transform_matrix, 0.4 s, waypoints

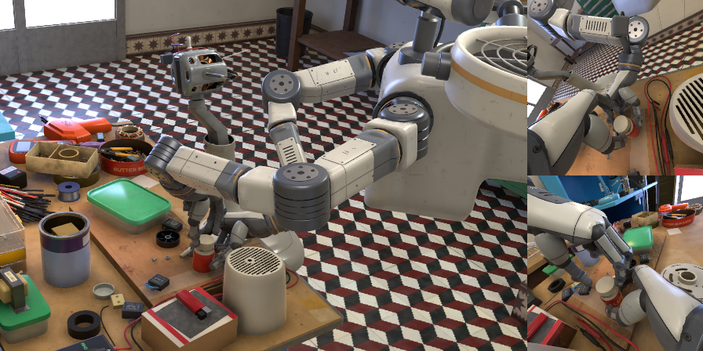R 381 205 43, 41 69 -60, 85 -52 -1, 32, tips 14 27 124, 24 74 125, 6 74 125, -10 43 55, -22 42 51. L 387 207 102, -1 0 -100, 31 95 0, 42, tips 15 -19 124, 24 -76 125, 6 -75 125, -10 -40 66, -22 -39 60. Camera 151 1304 826, 11 -88 -47, -98 -17 9
right matrix: 0.321 0.852 0.414 0.381 0.504 -0.524 0.687 0.205 0.802 -0.012 -0.597 0.043; gripper: 0.032; thumb: 0.014 0.027 0.124; index: 0.024 0.074 0.125; middle: 0.006 0.074 0.125; ring: -0.010 0.043 0.055; little: -0.022 0.042 0.051
left matrix: -0.952 0.305 -0.014 0.387 0.305 0.952 -0.001 0.207 0.013 -0.005 -1.000 0.102; gripper: 0.042; thumb: 0.015 -0.019 0.124; index: 0.024 -0.076 0.125; middle: 0.006 -0.075 0.125; ring: -0.010 -0.040 0.066; little: -0.022 -0.039 0.060

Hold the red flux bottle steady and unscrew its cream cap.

right matrix: 0.324 0.853 0.410 0.381 0.505 -0.522 0.687 0.205 0.800 -0.015 -0.600 0.043; gripper: 0.018; thumb: 0.018 0.062 0.109; index: 0.021 0.055 0.120; middle: 0.005 0.056 0.119; ring: -0.011 0.044 0.055
left matrix: -0.391 0.920 -0.007 0.387 0.920 0.391 0.003 0.206 0.005 -0.005 -1.000 0.102; middle: 0.006 -0.076 0.125; little: -0.021 -0.040 0.058
